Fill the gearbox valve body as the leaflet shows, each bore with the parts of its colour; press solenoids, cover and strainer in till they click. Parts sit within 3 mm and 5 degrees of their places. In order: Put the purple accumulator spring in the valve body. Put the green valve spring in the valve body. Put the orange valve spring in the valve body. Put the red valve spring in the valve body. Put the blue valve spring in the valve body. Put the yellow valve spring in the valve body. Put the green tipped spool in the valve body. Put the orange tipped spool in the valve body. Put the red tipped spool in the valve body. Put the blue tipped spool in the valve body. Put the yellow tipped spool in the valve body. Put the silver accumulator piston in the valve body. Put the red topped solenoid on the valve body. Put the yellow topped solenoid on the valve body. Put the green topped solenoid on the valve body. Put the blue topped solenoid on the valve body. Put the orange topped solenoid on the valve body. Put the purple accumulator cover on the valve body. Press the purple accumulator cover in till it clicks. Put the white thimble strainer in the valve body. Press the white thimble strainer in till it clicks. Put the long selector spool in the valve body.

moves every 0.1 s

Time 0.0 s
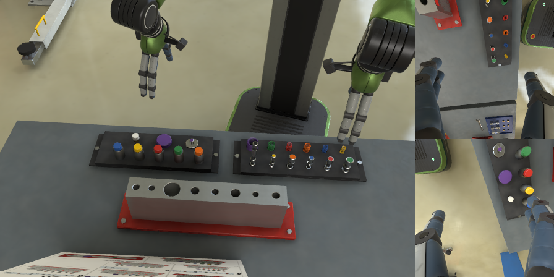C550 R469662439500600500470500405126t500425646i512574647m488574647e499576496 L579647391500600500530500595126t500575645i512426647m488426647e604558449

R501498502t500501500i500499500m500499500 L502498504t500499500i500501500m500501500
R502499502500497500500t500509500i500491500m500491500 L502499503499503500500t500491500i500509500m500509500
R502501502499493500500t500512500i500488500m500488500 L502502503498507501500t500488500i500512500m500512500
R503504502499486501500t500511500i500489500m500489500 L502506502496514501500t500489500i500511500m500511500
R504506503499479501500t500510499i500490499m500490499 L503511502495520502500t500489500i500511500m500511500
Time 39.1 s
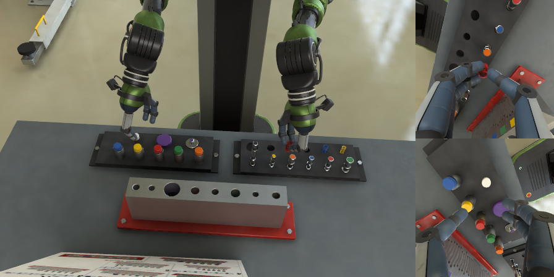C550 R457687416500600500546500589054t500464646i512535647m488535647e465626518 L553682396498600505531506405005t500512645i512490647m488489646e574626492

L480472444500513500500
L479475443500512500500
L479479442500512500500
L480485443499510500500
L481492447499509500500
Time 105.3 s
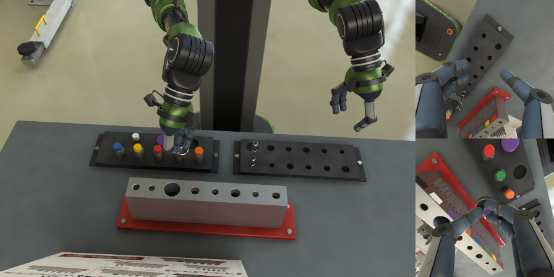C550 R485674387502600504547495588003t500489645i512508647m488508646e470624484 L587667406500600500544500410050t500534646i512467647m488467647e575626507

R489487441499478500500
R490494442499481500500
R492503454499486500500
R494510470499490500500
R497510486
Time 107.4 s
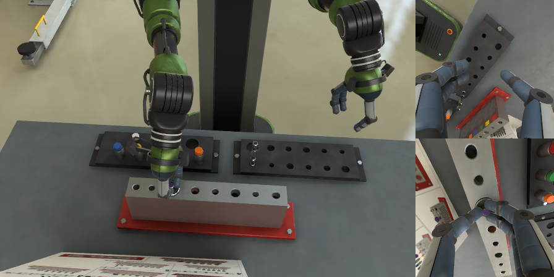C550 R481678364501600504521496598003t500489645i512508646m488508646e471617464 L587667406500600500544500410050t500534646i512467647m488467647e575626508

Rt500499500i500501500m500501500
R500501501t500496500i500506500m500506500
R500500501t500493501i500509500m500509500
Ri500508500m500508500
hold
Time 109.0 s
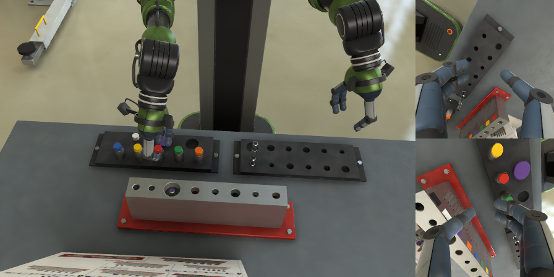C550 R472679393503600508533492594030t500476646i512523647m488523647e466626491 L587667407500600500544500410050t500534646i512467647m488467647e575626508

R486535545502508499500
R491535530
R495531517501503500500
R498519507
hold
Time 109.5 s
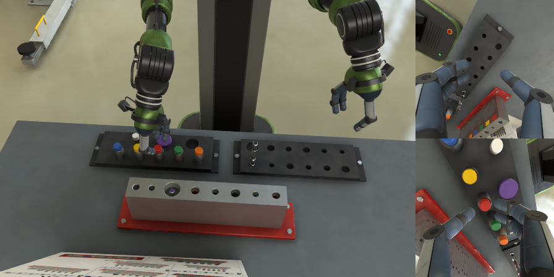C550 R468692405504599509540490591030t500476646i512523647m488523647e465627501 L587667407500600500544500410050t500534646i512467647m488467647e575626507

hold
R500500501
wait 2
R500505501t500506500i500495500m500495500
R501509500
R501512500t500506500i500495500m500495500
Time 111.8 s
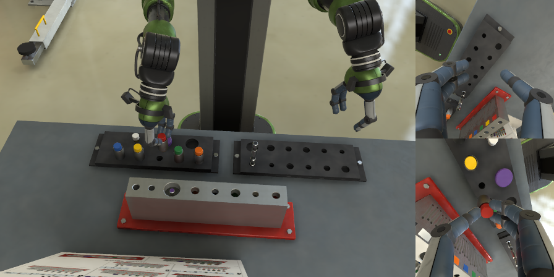C550 R473680401504599509538490592011t500487645i512515646m488515646e466626497 L587667407500600500544500410050t500534646i512467647m488467647e575626507

R551465469501495500500
R554471467501495500500
R556477465501495499500
R557480465500495499500
R558484465500495499500
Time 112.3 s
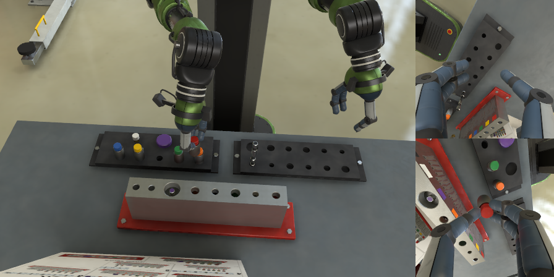C550 R496668387504599511532488594011t500487645i512515646m488515646e473623479 L587667406500600500544500410050t500534646i512467647m488467647e575626507

R558486465500495499500
R558489464500495499500
R558491463500495499500
R558494463500495500500
R558497465500495500500
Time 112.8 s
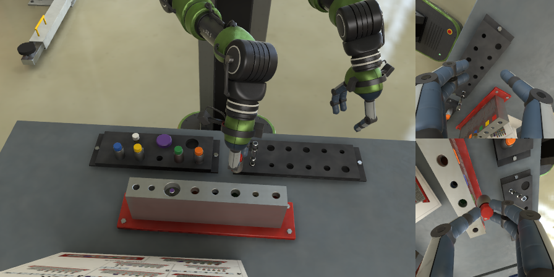C550 R518664374503599512525487596011t500487645i512515646m488515646e486613460 L588667406500600500544500410050t500534646i512467647m488467647e575626508

R556500466500496500500
R548504471500497499500
R536507478
R522508487499499499500
hold
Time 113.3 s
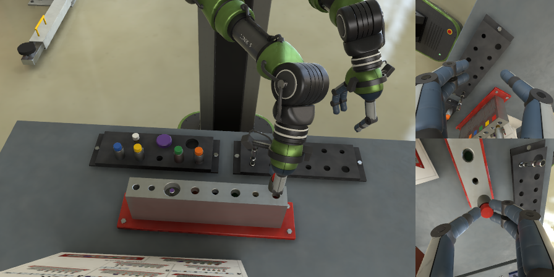C550 R540666360502599514520486597011t500487645i512515646m488515646e499597445 L588667406500600500544500410050t500534646i512467647m488467647e575626508

hold
hold
L499499501
hold
hold
hold
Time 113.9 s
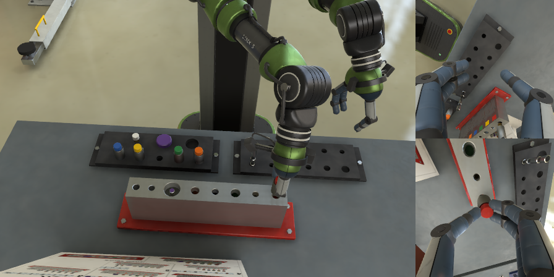C550 R540667360503599513520487597011t500487645i512515646m488515646e500596444 L588667406500600500544500410050t500534646i512467647m488467647e575626508

hold
R498499501
hold
hold
Ri500490496m500490496
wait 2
R499499501
R500501501
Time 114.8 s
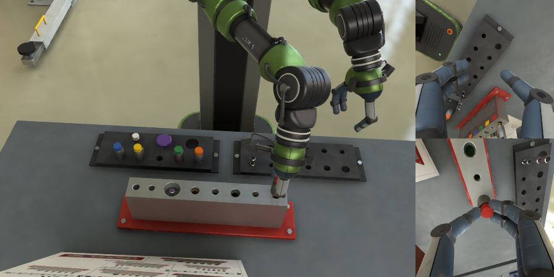C550 R540667360503599513520487597011t500487645i512515646m488515646e500596444 L588667406500600500544500410050t500534646i512467647m488467647e575626508

R500503501
R500505501
R499506501
R499508501
R499509501
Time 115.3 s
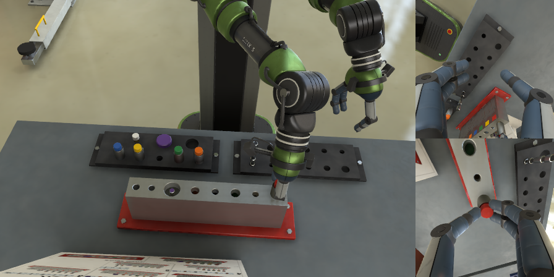C550 R540670360503599513520487597011t500487645i512515646m488515646e500595444 L588667406500600500544500410050t500534646i512467647m488467647e575626508

R499510501
R499508502
R498509502
R498509502
Rt500510496i500488496
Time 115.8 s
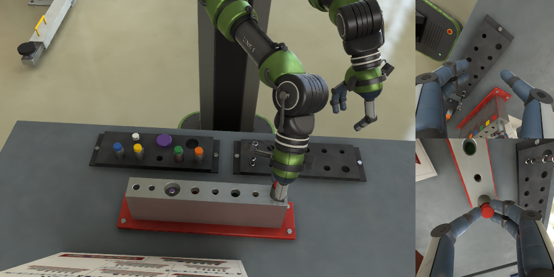C550 R540671359503599513520487597011t500488645i512516646m488515646e501593442 L587667407500600500544500410050t500534646i512467647m488467647e575626507

Rt500511495i500489497m500490497
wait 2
R499503502t500508497i500492498m500492498
R499499502t500503499i500497499m500497499
R499498502t500499500i500501500m500501500
R499497502t500498500i500502500m500502500
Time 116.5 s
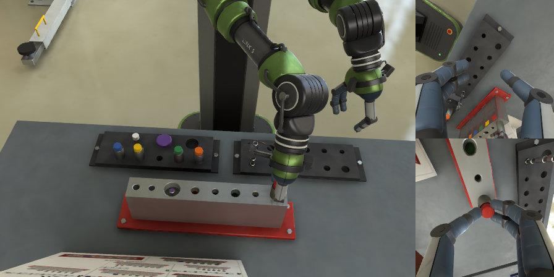C550 R540671359503599513520487597013t500487644i512518646m488516646e500594443 L588667406500600500544500410050t500534646i512467647m488467647e575626507

Rt500497500i500503500m500503500
Rt500496500i500504500m500504500
Rt500492501i500506500m500506500
Rt500492501i500503500m500504500
R499499501
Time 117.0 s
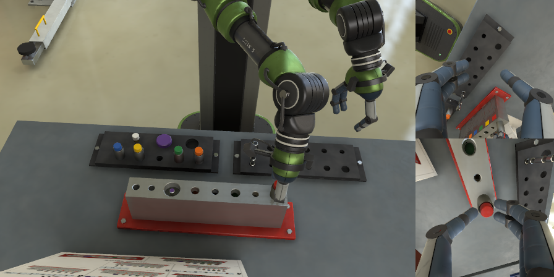C550 R540671360503599513520487597024t500481645i512523647m488522646e500595443 L588667406500600500544500410050t500534646i512467647m488467647e575626508

hold
R499493502t500498500m500501500
R499484502
R489480507
R472483516499501500500
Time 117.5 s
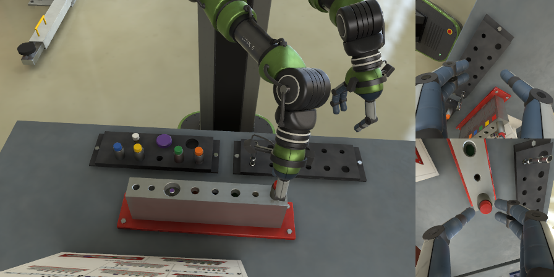C550 R540667360503599512520487597030t500476645i512524647m488523646e499597445 L588667406500600500544500410050t500534646i512467647m488467647e575626508

R454493526500502500500
R444501532500503500500
R440507534500503500500
R440511534500504500500
R441513533500504501500
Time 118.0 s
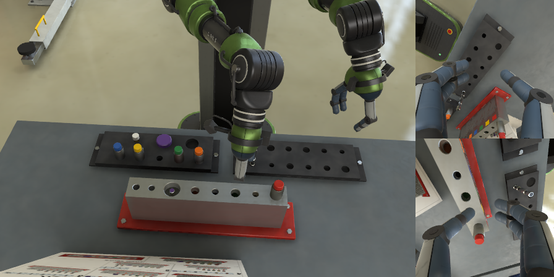C550 R521667370503599511523488597031t500476645i512523647m488523646e485613461 L587667406500600500544500410050t500534646i512467647m488467647e575626508

R442514533500505501500
R442515533500505501500
R442516533500505500500
R442516533500505500500
R442517532500505501500
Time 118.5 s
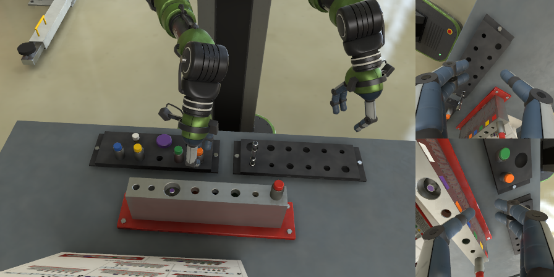C550 R494673384504599511531489595031t500476645i512523647m488523646e473622477 L588667406500600500544500410050t500534646i512467647m488467647e575626507

R442517532500504501500
R443518532500504501500
R444519532500504500500
R444521532500504501500
R446522531500504501500
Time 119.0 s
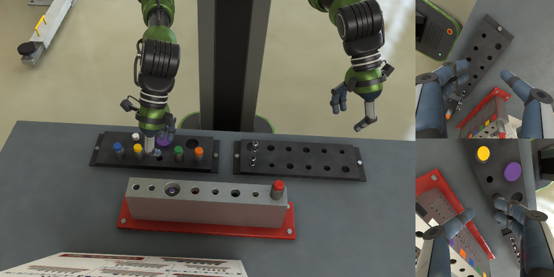C550 R470681397505599510536489592031t500476645i512523647m488523646e466626493 L587667406500600500544500410050t500534646i512467647m488467647e575626507

R449524530500503501500
R458524524499502500500
R471523517
R484518509499501501500
R493511505500501501500
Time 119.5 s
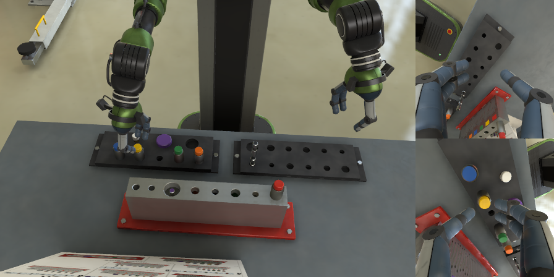C550 R454691405505599510539489591031t500476645i512523647m488523646e465627502 L587667406500600500544500410050t500534646i512467647m488467647e575626507

hold
hold
hold
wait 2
R501499501
R502499500
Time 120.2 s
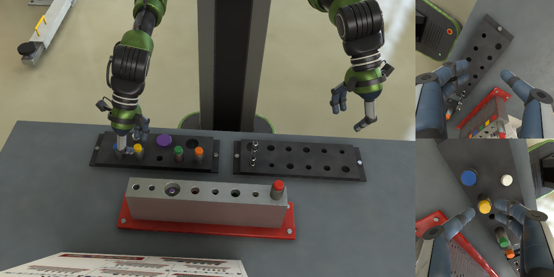C550 R454692406504599510540489591031t500476645i512523647m488523646e465627502 L587667406500600500544500410050t500534646i512467647m488467647e575626507

hold
hold
hold
R500505501t500504500i500496500m500496500
R499510501t500505500i500495500
R499513501i500495500m500495500
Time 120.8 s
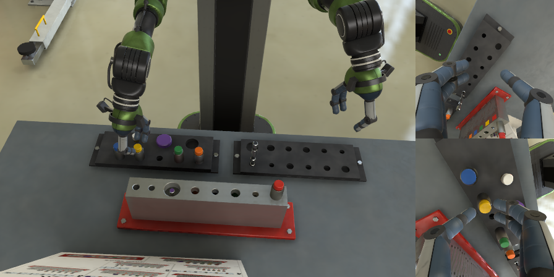C550 R454694405504599510540489591026t500478645i512521647m488521646e465627502 L587667406500600500544500410050t500534646i512467647m488467647e575626507

R499511501t500505500i500495500m500495500
R500507501t500505500i500495500m500495500
Rt500505500i500495500m500495500
Rt500505500i500495500m500495500
Rt500499500i500499500m500498500
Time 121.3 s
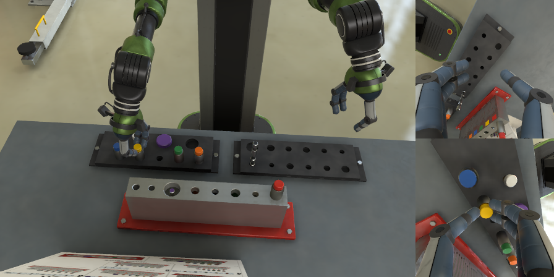C550 R454697406504599510540489591014t500483646i512515647m488515647e465627501 L587667406500600500544500410050t500534646i512467647m488467647e575626507

Rt500505498i500496499m500497499
Rt500510496i500493497m500494497
Rt500514494i500490496m500491496
hold
R500494501i500490496m500491497
R500484501
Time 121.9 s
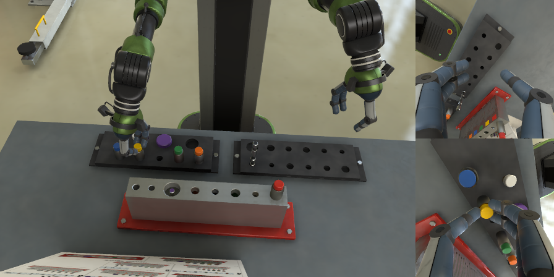C550 R454696406504599510540489591011t500486644i512514647m488515646e465627501 L587667406500600500544500410050t500534646i512467647m488467647e575626507

R507472496t500511496
R521463488500499500500
R536460478500497500500
R546462472500496500500
R551466469500496499500
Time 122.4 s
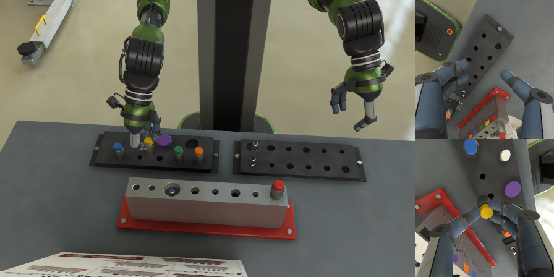C550 R465682399504599510537490592011t500486645i512514647m488515646e465626497 L587667406500600500544500410050t500534646i512467647m488467647e575626507

R554469468501496499500
R555472468501495499500
R556473467501495500500
R556475467500495499500
R556476466500495499500
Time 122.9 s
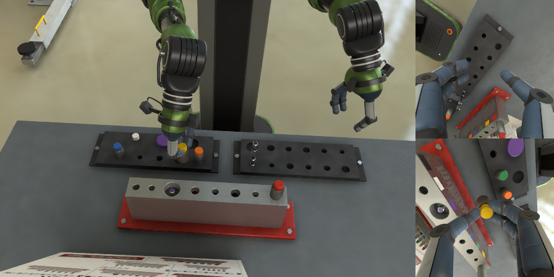C550 R486672386503599511531488594011t500486645i512514647m488515646e471623480 L587667406500600500544500410050t500534646i512467647m488467647e575626507

R557477466500495499500
R557479466501495500500
R558481466501495500500
R558484466500495499500
R557489466500495499500
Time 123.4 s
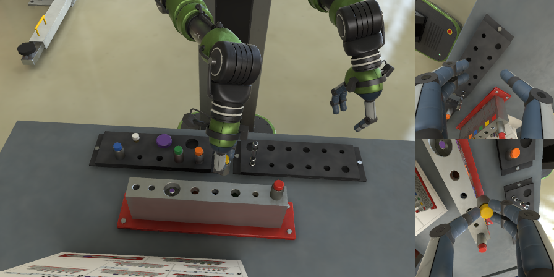C550 R510664372502599513524487596011t500486645i512514647m488515646e482615462 L588667406500600500544500410050t500534646i512467647m488467647e575626507

R555496467500496499500
R546503473500497499500
R532511481
R518513490499499499500
hold
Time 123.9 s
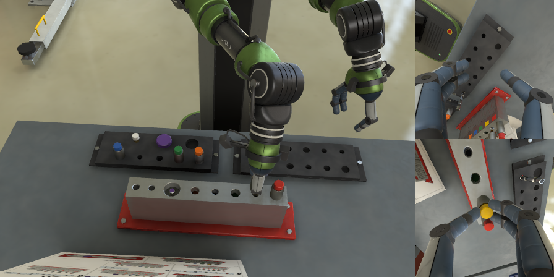C550 R529667361503599513520486597011t500486645i512514647m488515646e492603449 L588667406500600500544500410050t500534646i512467647m488467647e575626508

R501503500
hold
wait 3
Ri500489496m500490496
hold
R498499501
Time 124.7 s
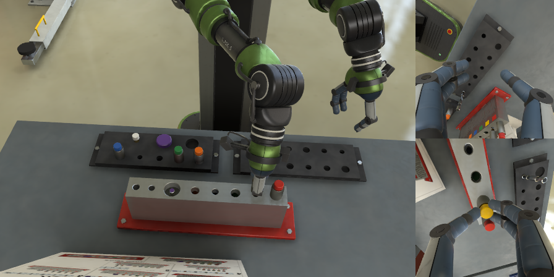C550 R529667361503599513520487597011t500486645i512514647m488514646e493603449 L588667406500600500544500410050t500534646i512467647m488467647e575626508

hold
hold
hold
R499499501
R499500501500500501500
R499503501
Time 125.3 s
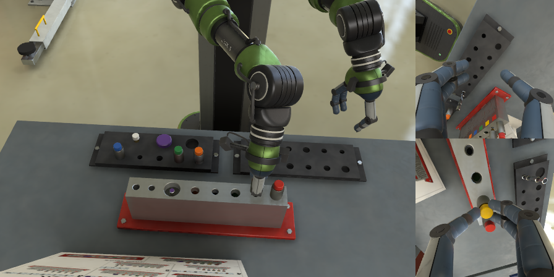C550 R529668361502599513520487597011t500486645i512514647m488514646e493603448 L588667406500600500544500410050t500534646i512467647m488467647e575626508

R499505501
R499507501
R499509501
R499510501
R499510501
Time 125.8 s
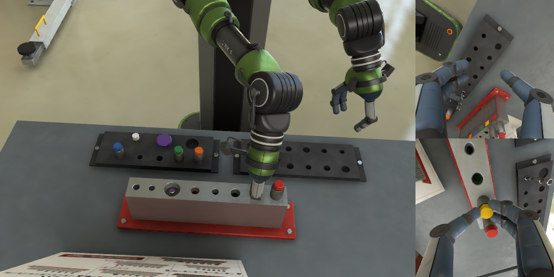C550 R529671360502599513520487597011t500486645i512514646m488514646e493602448 L588667406500600500544500410050t500534646i512467647m488467647e575626508

R499508502
R499509502
hold
R498509501
hold
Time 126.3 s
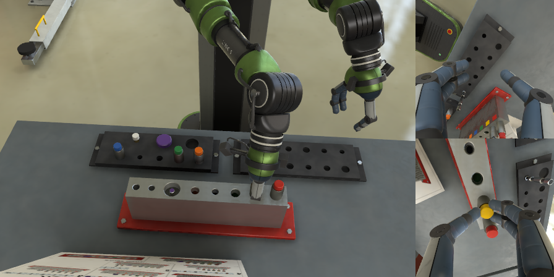C550 R529671361502599513520487597011t500486645i512515646m488515646e493601447 L587667407500600500544500410050t500534646i512467647m488467647e575626507

hold
R499508502
hold
R499506502t500506498i500495499m500495499
R499502502t500501500i500499500m500499500
R499499502t500498500i500502500m500502500
R499498502t500497500i500503500m500503500
R499497503t500496500i500504500m500504500
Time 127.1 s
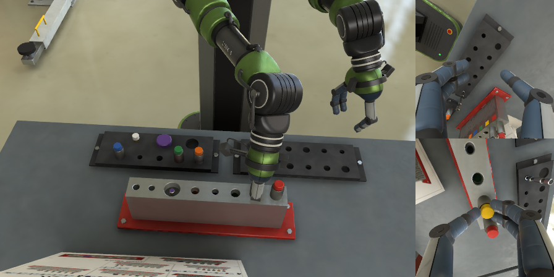C550 R529671360502599513520487597015t500485645i512517647m488517646e493602447 L588667406500600500544500410050t500534646i512467647m488467647e575626507

Rt500492500i500506500m500506500
Rt500493501
Rm500503500
Rt500497501
hold
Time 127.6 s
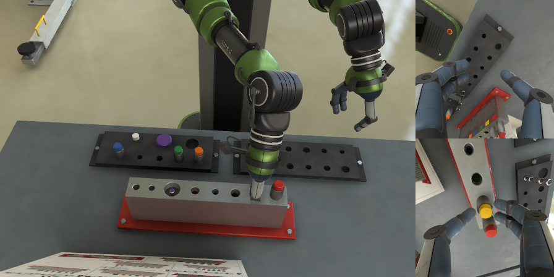C550 R529671361502599513520487597028t500477645i512523647m488523646e493603448 L588667406500600500544500410050t500534646i512467647m488467647e575626508

R499498500m500501500
R499489501t500499500
R497479504
R484479516500501500500
R470486529500503500500
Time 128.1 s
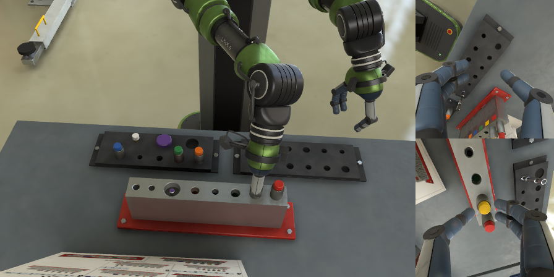C550 R528666362502599512520487597030t500476646i512523647m488523646e492604450 L588667406500600500544500410050t500534646i512467647m488467647e575626508

R457500540500504500500
R452511544499505500500
R451521546499506500500
R452525546500507500500
R453528545500507501500
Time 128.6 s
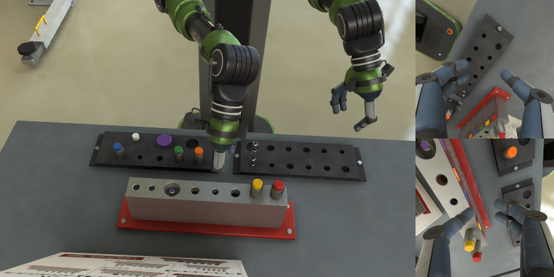C550 R509670379504599511527488595031t500476646i512523647m488524646e479619469 L587667406500600500544500410050t500534646i512467647m488467647e575626508

R454529544500507501500
R454531543499507501500
R454531543499507500500
R456532541499506500500
R460531538500505500500
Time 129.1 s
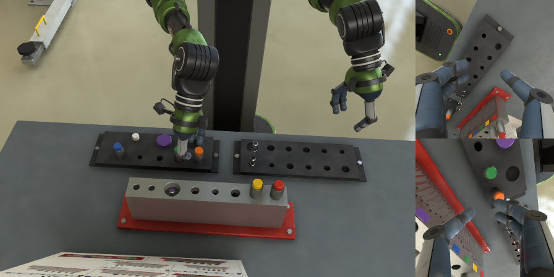C550 R490683396504599510537489592031t500476646i512523647m488524646e469625490 L587667406500600500544500410050t500534646i512467647m488467647e575626507

R470528529
R480523520500502501500
R490515511
hold
hold
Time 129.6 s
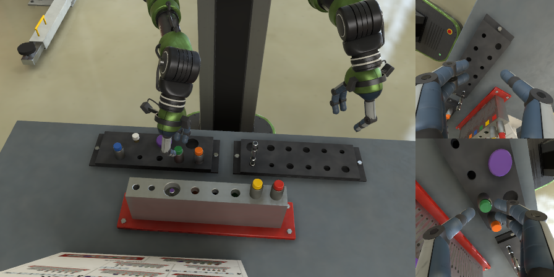C550 R481692404504599509540490591031t500476646i512523647m488524646e466626498 L587667406500600500544500410050t500534646i512467647m488467647e575626507

R500500501
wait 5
R501500501
hold
hold
hold
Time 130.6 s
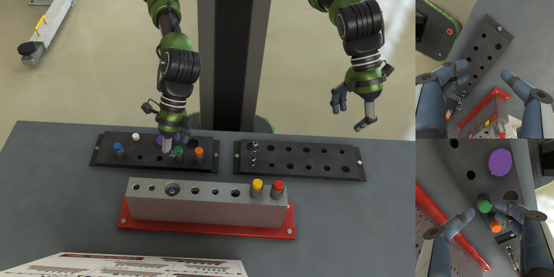C550 R481692404504599510540490591031t500476646i512523647m488524646e466626498 L587667406500600500544500410050t500534646i512467647m488467647e575626507

R500505501t500505500i500496500m500496500
R500510501500500499500i500495500
R499512501t500506500i500495500m500496500
R499510500t500506500i500495500m500496500
R500507501t500506500i500495500m500496500
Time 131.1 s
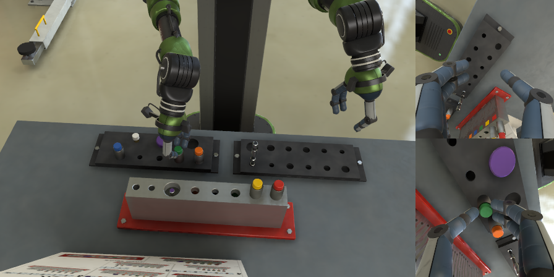C550 R481696404504599510540489591018t500483646i512517647m488519646e466626498 L587667406500600500544500410050t500534646i512467647m488467647e575626507

Rt500506500i500495500m500496500
Rt500503500i500495500m500496500
R500500501t500500499i500499500m500496501
Rt500503499i500498499m500499500
Rt500508497i500495498m500497499
Rt500513496i500491497m500494497
Rt500515494i500489496m500491496
R500494501
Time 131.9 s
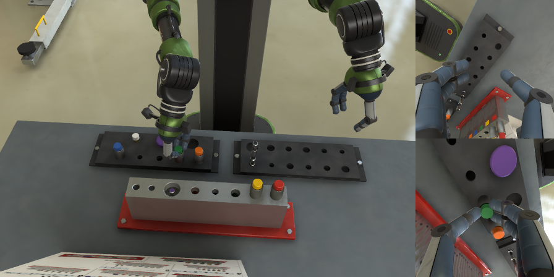C550 R481697404505599510540489591011t500487645i512515647m488516647e467626498 L587667406500600500544500410050t500534646i512467647m488467647e575626507

R500485501i500488495m500490496
R504473496t500512495
R511461487500498500500
R520455476500496500500
R527455467500495500500
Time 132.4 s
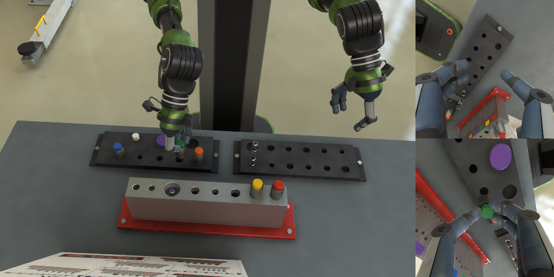C550 R484686400504599510538489592011t500487645i512515647m488516646e467626495 L587667406500600500544500410050t500534646i512467647m488467647e575626507

R532458462501494500500
R535462459501494500500
R536464458501493499500
R537467457501493499500
R537469456501493499500
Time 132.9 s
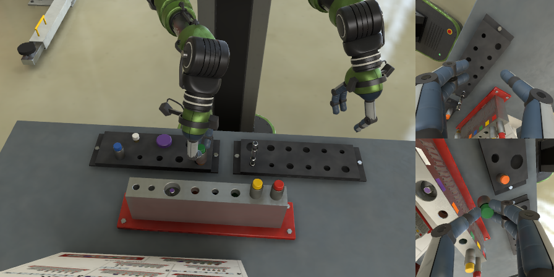C550 R499670383504599511530488595011t500487645i512515647m488516646e475622476 L587667406500600500544500410050t500534646i512467647m488467647e575626507

R538472455500493500500
R538479455500494500500
R538488456500495499500
R531499464500496499500
R521509476
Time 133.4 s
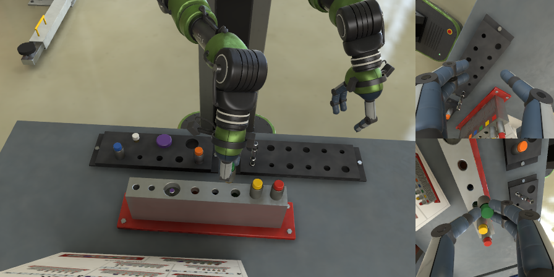C550 R513663366503599513522487597011t500487645i512515647m488516646e485610455 L588667406500600500544500410050t500534646i512467647m488467647e575626508

R510513488499498500500
R503509496
hold
hold
hold
